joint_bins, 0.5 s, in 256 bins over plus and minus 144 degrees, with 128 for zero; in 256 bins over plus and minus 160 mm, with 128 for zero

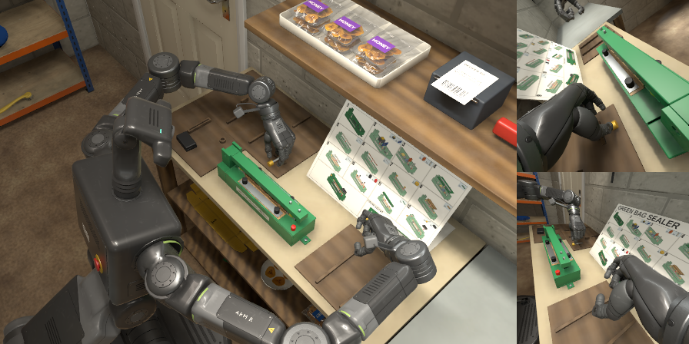R joints 118 64 -102 76 148 -75 -37, 526 -303 943, -28 44 -85, 64 75 18, 21, tips 16 22 106, 17 72 108, 6 43 74, -10 40 66, -22 39 59. L joints 107 39 -94 88 120 -62 -37, 532 90 850, -11 -1 -99, -16 99 0, 16, tips 15 -25 125, 15 -69 125, 6 -44 74, -10 -40 66, -21 -39 59. Torso joints 154. Base. Camera -15 -746 2000, 32 55 -77, 86 -51 0

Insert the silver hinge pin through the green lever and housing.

128 128 128 128 128 128 128 54 128 128 128 128 128 128 128 128 128 128 128 128 128 128 128 125 129 128 128 127 129 125 44 128 128 128 128 128 128 128 128 128 128 128 128 128 128 128 129 128 128 128
